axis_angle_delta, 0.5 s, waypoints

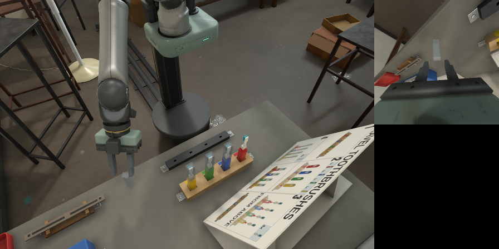R 640 -485 95, 40 -29 -87, 59 81 0, 40. Camera 1018 -453 688, -56 27 -78, 50 87 -6

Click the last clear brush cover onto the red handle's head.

position: 0.0 0.1 -4.2; rotation: -0.55 -0.20 -0.81 1.2
